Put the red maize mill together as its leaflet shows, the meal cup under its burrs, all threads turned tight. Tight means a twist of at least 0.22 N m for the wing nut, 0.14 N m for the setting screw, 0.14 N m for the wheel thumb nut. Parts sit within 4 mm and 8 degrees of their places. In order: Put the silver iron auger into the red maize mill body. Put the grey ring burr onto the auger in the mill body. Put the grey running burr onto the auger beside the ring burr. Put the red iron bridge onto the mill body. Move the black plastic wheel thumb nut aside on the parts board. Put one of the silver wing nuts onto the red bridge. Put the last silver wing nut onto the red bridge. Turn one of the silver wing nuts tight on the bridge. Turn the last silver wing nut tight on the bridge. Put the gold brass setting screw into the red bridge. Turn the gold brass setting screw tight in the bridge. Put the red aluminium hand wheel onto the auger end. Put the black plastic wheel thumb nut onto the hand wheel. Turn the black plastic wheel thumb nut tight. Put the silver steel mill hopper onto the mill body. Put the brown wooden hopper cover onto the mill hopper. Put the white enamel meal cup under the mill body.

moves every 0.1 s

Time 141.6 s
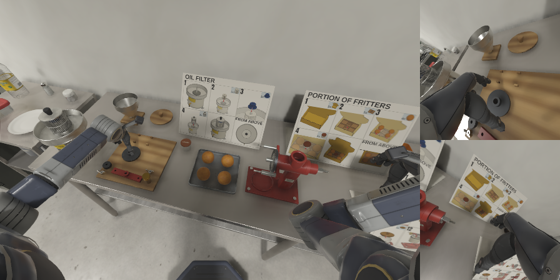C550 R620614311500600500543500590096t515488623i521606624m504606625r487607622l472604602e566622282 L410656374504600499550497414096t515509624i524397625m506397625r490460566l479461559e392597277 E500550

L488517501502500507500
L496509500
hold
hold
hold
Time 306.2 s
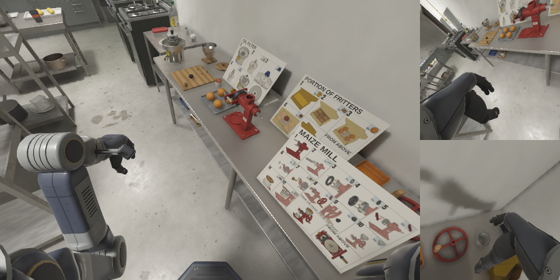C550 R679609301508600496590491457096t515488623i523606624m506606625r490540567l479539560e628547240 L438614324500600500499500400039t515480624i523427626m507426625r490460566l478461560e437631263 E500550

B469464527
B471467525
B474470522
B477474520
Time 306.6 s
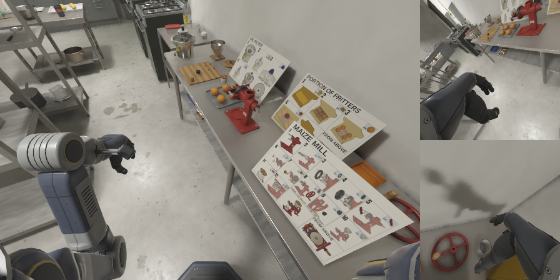C550 R679609301508600496590491457096t515488623i523606624m506606625r490540567l479539560e627547240 L438614324500600500499500400039t515480624i523427626m507426625r490460566l478461560e436631263 E500550

B480477518
B482480515
B485484512
B488488509
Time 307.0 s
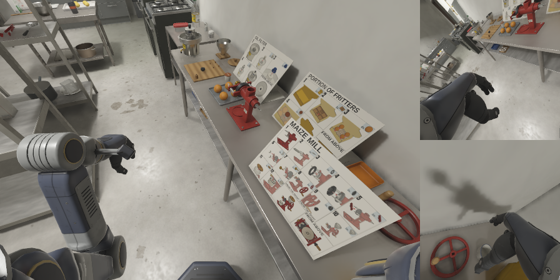C550 R679609301508600496590491457096t515488623i523606624m506606625r490540567l479539560e626547241 L438614324500600500499500400039t515480624i523427626m507426625r490460566l478461560e435631265 E500550

B492491507
B495494504
hold
hold
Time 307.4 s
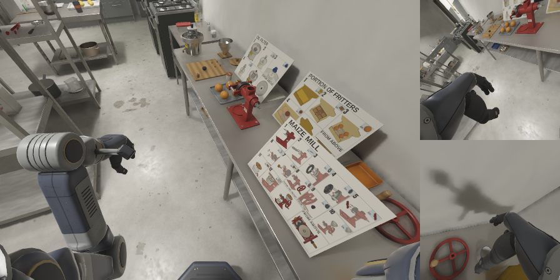C550 R679609301508600496590491457096t515488623i523606624m506606625r490540567l479539560e626547241 L438614324500600500499500400039t515480624i523427626m507426625r490460566l478461560e435631265 E500550

hold
hold
hold
R500501498t500501500i500498501m500499500
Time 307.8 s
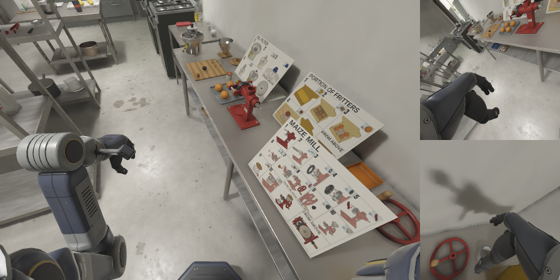C550 R679608301508600495590491457096t515488623i523606624m506606625r490540567l479539560e626547240 L438614324500600500499500400039t515480624i523427626m507426625r490460566l478461560e435631265 E500550

R500511499t500509501i500488501m500491500
R499524501t500512501i500486501m500488500
R500535501t500514501i501489500m500488500
R501542501t500511500i501490500m500488500e502521508
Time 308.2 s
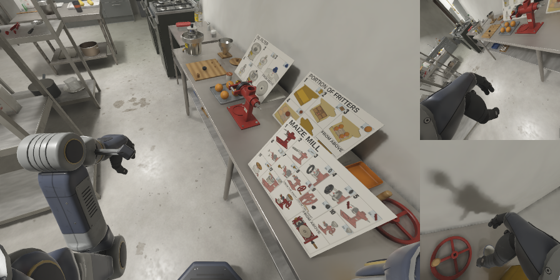C550 R679618301508600495590491457078t515500624i523591626m506595625r490540567l479539560e627553241 L438614324500600500499500400039t515480624i523427626m507426625r490460566l478461560e435631265 E500550

R501545501t500510500i500489500m500488500e501521509
R500545501t500502500i500501500m500497500
R500545501501500500500t500512500i499496500m500495500r500500498l500500499
R501545502t500503500i500496500r500500499
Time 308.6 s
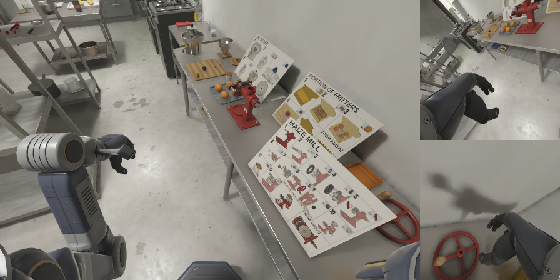C550 R680639302508600496590491457061t515510625i524585626m506585625r490540566l479539560e627564245 L438614324500600500499500400039t515480624i523427626m507426625r490460566l478461560e435631265 E500550

R501543501t500503500i500497500m500495500e497524513
R500539500t500507499i500498499m500496499e496521512
R500529500t501522497i499491499m500490498r500501498l500501498e496518509
R499520500t500506500i500496500m500496500r500501500l500501500e497513508
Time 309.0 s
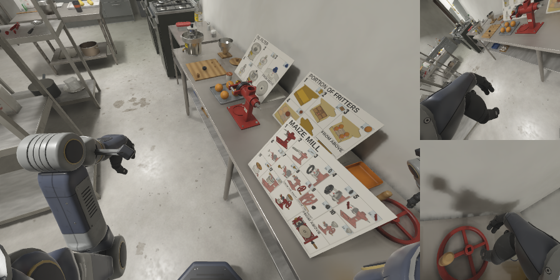C550 R681656303508600496590491457041t515522624i523578625m506577624r490540565l479539559e626574250 L438614324500600500499500400039t515480624i523427626m507426625r490460566l478461560e435631265 E500550

R499509499t500492501i500502500m500503501r500500501l500500501
R499502499i501505500
Rt500492500
hold
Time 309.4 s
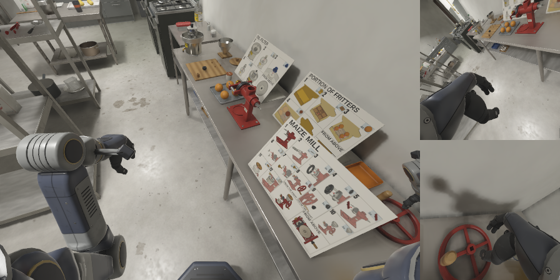C550 R681659303508600496590491457049t515515625i524580625m506580625r490540566l479539559e625575251 L438614324500600500499500400039t515480624i523427626m507426625r490460566l478461560e435631265 E500550

hold
Re501492506
Re502485511
Re501481512
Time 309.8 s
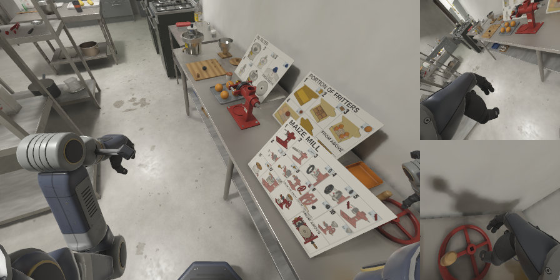C550 R681659303508600496590491457052t515514624i524580625m506580625r490540566l479539559e626572253 L438614324500600500499500400039t515480624i523427626m507426625r490460566l478461560e435631265 E500550

Re500480512
Re499482513
hold
hold
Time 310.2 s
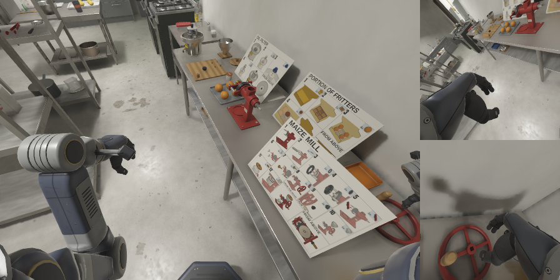C550 R681659303508600496590491457052t515514624i524580625m506580625r490540566l479539559e626566257 L438614324500600500499500400039t515480624i523427626m507426625r490460566l478461560e435631264 E500550

hold
hold
R499511499
R499525499e496529500
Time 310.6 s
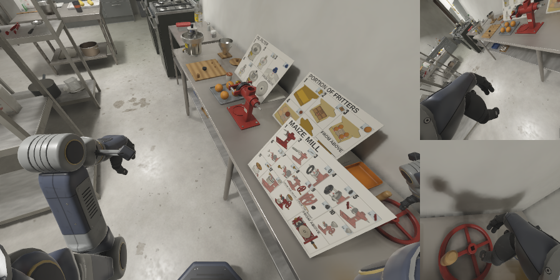C550 R681663303508600496590491457052t515514624i524580625m506580625r490540566l479539559e626567258 L438614324500600500499500400039t515480624i523427626m507426625r490460566l478461560e435631264 E500550

R499532500500499500500e494536500
R499532498
R499530499
R499528499
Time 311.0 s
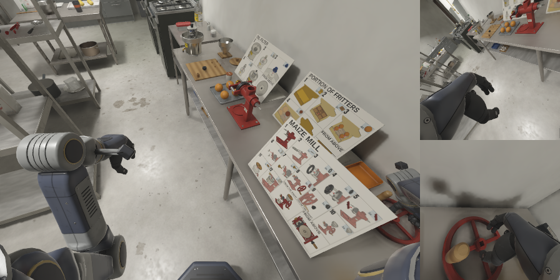C550 R681677303507600496590492458052t515514624i524580625m506580625r490540566l479539559e622581259 L438614324500600500499500400039t515480624i523427626m507426625r490460566l478461560e435631265 E500550

R499524499
R499519499
R499510499
hold
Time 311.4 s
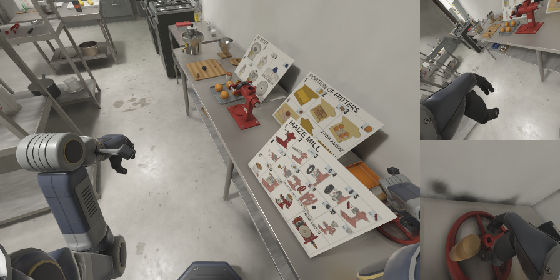C550 R681684303508600496590491458052t515514624i524580625m506580625r490540566l479539559e619588263 L438614324500600500499500400039t515480624i523427626m507426625r490460566l478461560e435631265 E500550

hold
Rt500506500i500496500m500496500
Rt500513500i500488500m500488500
Rt500513500i500488500m500488500
Rt500511500i500488500m500488500
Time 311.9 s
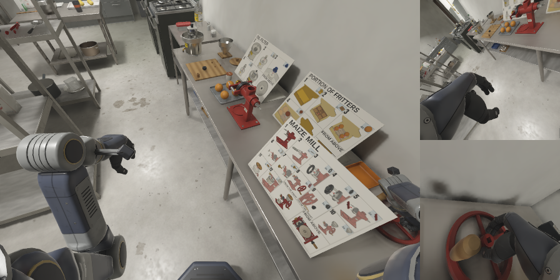C550 R681684303508600496590491458034t515522625i524570625m506571626r490540566l479539559e619588263 L438614324500600500499500400039t515480624i523427626m507426625r490460566l478461560e435631265 E500550

Rt501505499i499498500m500497499
Rt502519495i499494498m500492496r500501498l500500498
Rt504533488i498487496m499486493r500500497l501500497
Rt504536486i498485495m499483493
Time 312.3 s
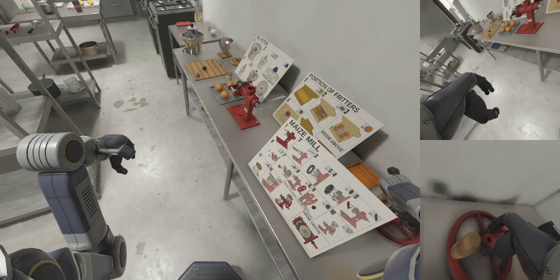C550 R681684303508600496590491458028t515525624i523567625m507569625r490540564l479539557e619588263 L438614324500600500499500400039t515480624i523427626m507426625r490460566l478461560e435631265 E500550

Rt505537485i498482494m499480492r500500497l501501497
Rr500500497
Rm498480492r500500497l500500498
Rt503529490i499486496m498484494r500500497l500500498
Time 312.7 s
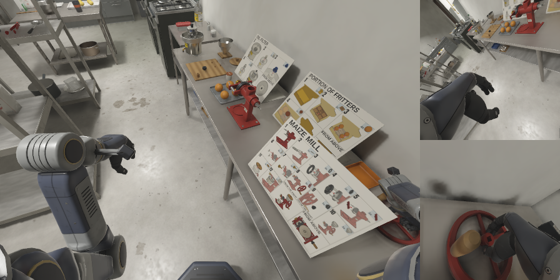C550 R681684303508600496590491458027t515526624i522567625m507569625r491540561l479540555e619588263 L438614324500600500499500400039t515480624i523427626m507426625r490460566l478461560e435631265 E500550

Rt503527491i500487497m498485495l500500498
Rt504531489i500485496m498483494r500501497l500501498
Rt503529490i500486496l500501498
R499498500t503526491i499488496m499485494r499501498
Rt503530490i499486496m499484494r499501499l500501499
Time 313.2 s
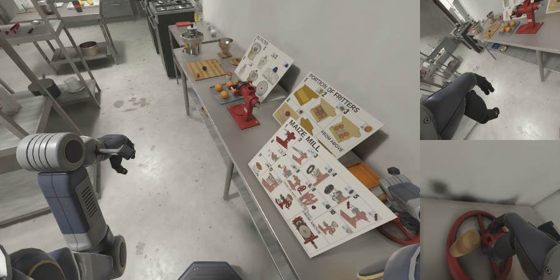C550 R681684303508600496590491458028t515525624i523567625m506569625r491541557l479541552e619588263 L438614324500600500499500400039t515480624i523427626m507426625r490460566l478461560e435631265 E500550

R499498500t503526491i499488496m499486494
Rr500502499
hold
hold
R499486499
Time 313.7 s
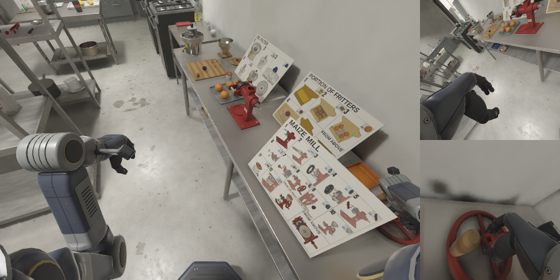C550 R681684303507600496590492458027t515525624i522567625m507568625r490543556l478542551e619588263 L438614324500600500499500400039t515480624i523427626m507426625r490460566l478461560e435631265 E500550

R499473499e510479491
R500461498t502530489i500487496m499485494e513471488
R499453498t502533487i500485495m499484494e513468487
R499448499t502537485i499483494m498482493e511468486
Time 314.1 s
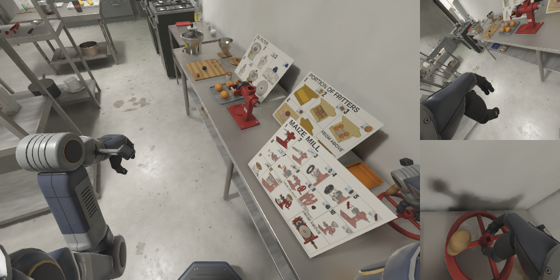C550 R681670303508600496590491458027t516525624i523567625m507568624r490543556l478542551e624576257 L438614324500600499499499400039t515480624i523427626m507426625r490460566l478461560e435631265 E500550

R499447499e508466485
R499448499i499484495e506467487
R499448499e504468488
R498448499e502470489
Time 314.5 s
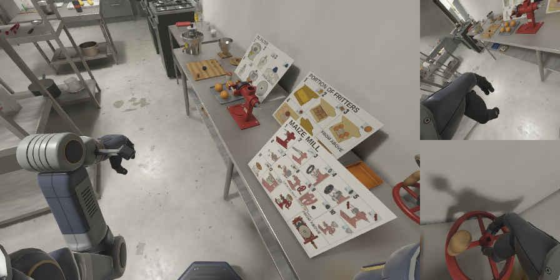C550 R681648303508600496590491458027t515525624i523566625m506567625r490543556l478542551e627562251 L438614324500600499499499400039t515480624i523427626m507426625r490460566l478461560e435631265 E500550

R498447499e501471491
R499448499e499471492
R499448499e498473493
R499450499e497475495
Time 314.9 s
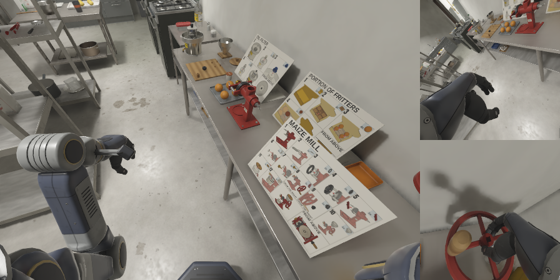C550 R681623303508600496590491458027t515525624i523566625m506567625r490543556l478542551e626549247 L438614324500600499499499400039t515480624i523427626m507426625r490460566l478461560e435631265 E500550

R499454499e496476496
R498464499e496481497
R498474499
R499485499
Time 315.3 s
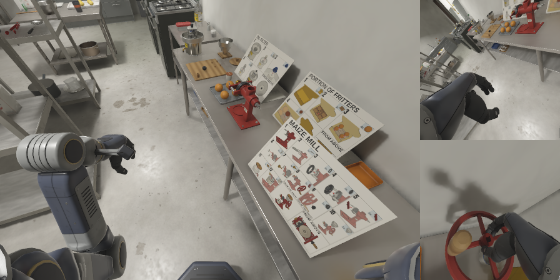C550 R681610303508600496590491458027t515525624i523566625m506567625r490543556l478542551e625541245 L438614324500600499499499400039t515480624i523427626m507426625r490460566l478461560e435631265 E500550

hold
hold
hold
hold
Rt502537485
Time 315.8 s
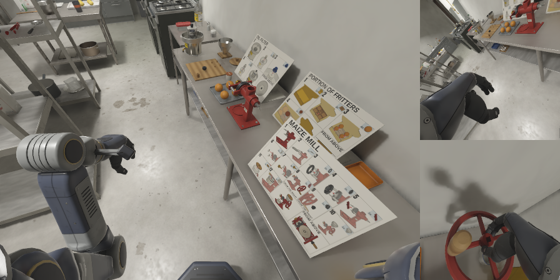C550 R681610303508600496590491458027t515525624i523566625m506567625r490543556l478542551e625541245 L438614324500600500499500400039t515480624i523427626m507426625r490460566l478461560e435631265 E500550

R498497498
hold
R498497498
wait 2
R498497499501500500500
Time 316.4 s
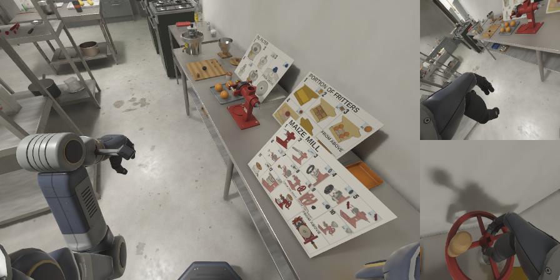C550 R681610303508600496590491458027t515525624i523566625m506568625r490543556l478542551e625540245 L438614324500600500499500400039t515480624i523427626m507426625r490460566l478461560e435631265 E500550

Re502508498
Re504516496
Re505521496
Re504519497
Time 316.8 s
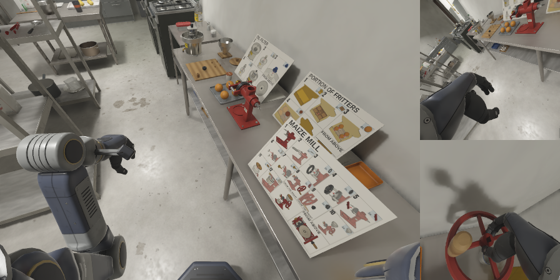C550 R681610303508600496590491458027t515525624i523566625m506568625r490543556l478542551e626546243 L438614324500600500499500400039t515480624i523427626m507426625r490460566l478461560e435631265 E500550

hold
hold
hold
hold
B501502499
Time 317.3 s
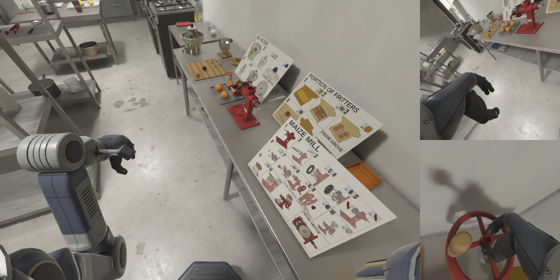C550 R681610303508600496590491458027t515525624i523566625m506568625r490543556l478542551e626549242 L438614324500600499499499400039t515480624i523427626m507426625r490460566l478461560e435631264 E500550

B504505496
B507509493
B509512491
Rt502537485m499483494 B511516489
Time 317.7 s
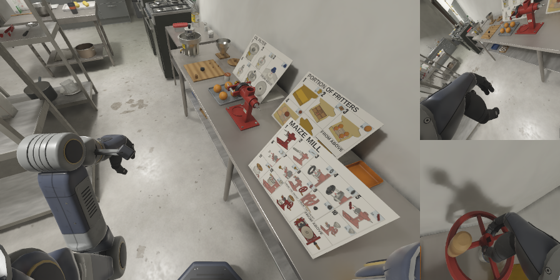C550 R680610303508600496590492458027t515525624i523566625m506568625r490543556l478542551e626549243 L438614324500600500499500400039t515480624i523427626m507426625r490460566l478461560e434631265 E500550

B514519486
B516522483
B519525481
B521529479
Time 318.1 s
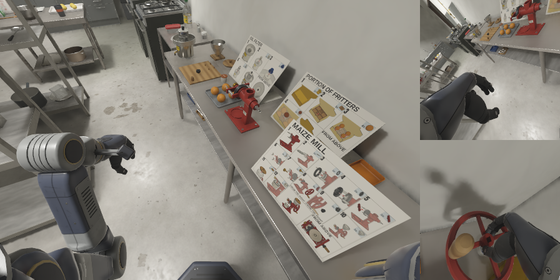C550 R680610303508600496590492458027t513525624i523566625m507568625r490543556l478542551e627549243 L438614324500600500499500400039t515480624i523427626m507426625r490460566l478461560e436631263 E500550

B523532476
B525534474
B528537472
B530540471
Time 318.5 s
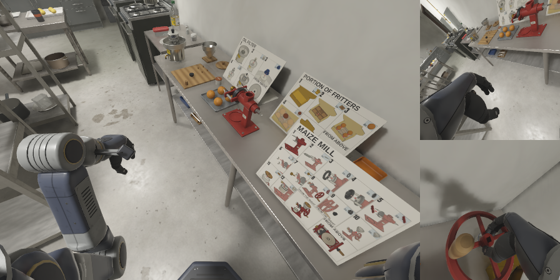C550 R680610303508600496590492458027t513525624i523566625m507568625r490543556l478542551e628549243 L438614324500600500499500400039t515480624i523427626m507426625r490460566l478461560e436631263 E500550

B532542468
B534544466
B535546465
B537548464
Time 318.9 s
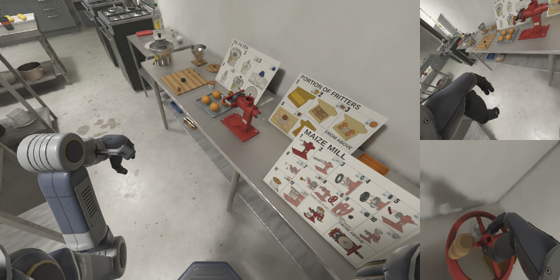C550 R680610303508600496590491458027t513525624i523566625m507568625r490543556l478542551e629549242 L438614324500600499499499400039t515480624i523427626m507426625r490460566l478461560e437631262 E500550

B539550462
B540552460
B541554459
Rt504537484i500485495m498481492 B542555458
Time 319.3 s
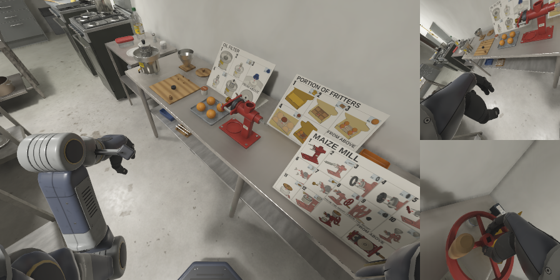C550 R680610303508600496590492458027t513525624i523566625m507568625r490543556l478542551e629549242 L438614324500600500499500400039t515480624i523427626m507426625r490460566l478461560e437631262 E500550

B543556458
B544557457
B545558456
B545558455
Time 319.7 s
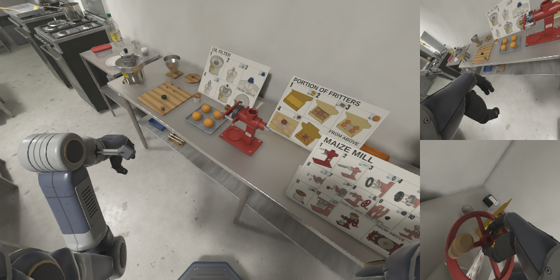C550 R681610303508600496590491458027t513525624i523566625m506568625r490543556l478542551e629549242 L438614324500600500499500400039t515480624i523427626m507426625r490460566l478461560e438631261 E500550

B545558455
B546559455
B546559455
B546559455
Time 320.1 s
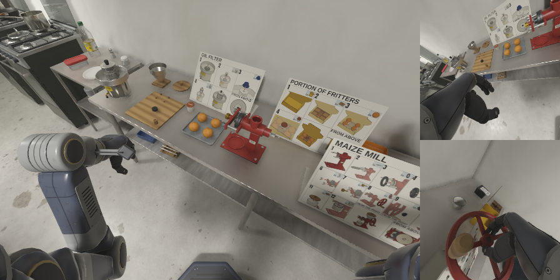C550 R681610303508600496590491458027t513525624i523566625m506568625r490543556l478542551e629549242 L438614324500600500499500400039t515480624i523427626m507426625r490460566l478461560e438631261 E500550

Rt505537485m499482493 B545558456
B545558456
B544557456
B543556457
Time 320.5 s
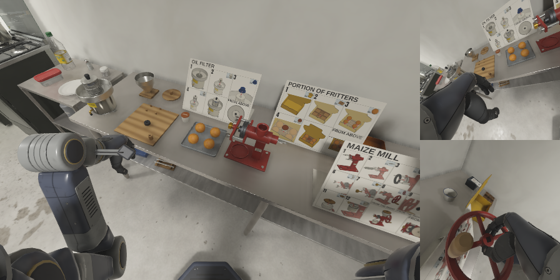C550 R681610303508600496590491458027t514525624i524566625m506568625r490543556l478542551e627549242 L438614324500600499499499400039t515480624i523427626m507426625r490460566l478461560e435631265 E500550

B542555458
B542554459
B540553460
B539551462
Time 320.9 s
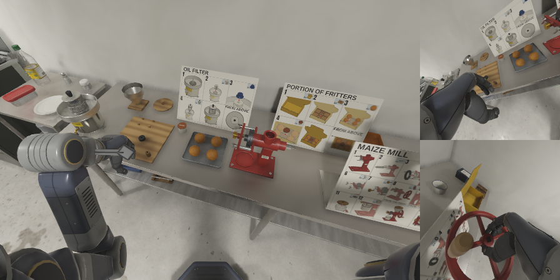C550 R681610303508600496590491458027t514525624i524566625m506568625r490543556l478542551e629549242 L438614324500600499499499400039t515480624i523427626m507426625r490460566l478461560e438631262 E500550

B537549463
B536547464
B534545466
B532542468
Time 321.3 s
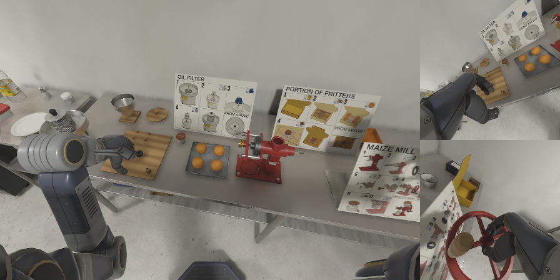C550 R681610303508600496590491458027t514525624i524566625m506568625r490543556l478542551e629549242 L438614324500600499499499400039t515480624i523427626m507426625r490460566l478461560e437631262 E500550

B530540470
B529538472
B527535474
B524532476
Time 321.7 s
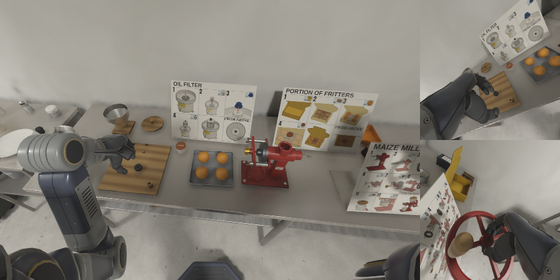C550 R681610303508600496590491458027t514525624i524566625m506568625r490543556l478542551e628549242 L438614324500600499499499400039t515480624i523427626m507426625r490460566l478461560e437631262 E500550

B521529478
B519526480
B517523483
B515520485
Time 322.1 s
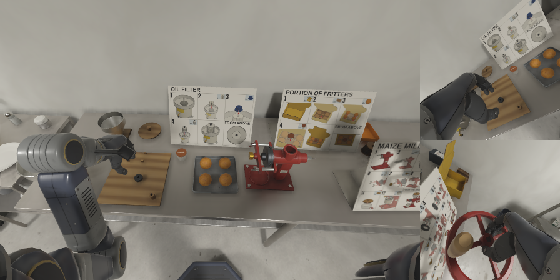C550 R681610303508600496590491458027t514525624i524566625m506568625r490543556l478542551e627549242 L438614324500600500499500400039t515480624i523427626m507426625r490460566l478461560e435631264 E500550

B512516487
B509513490
B507510493
B505506496
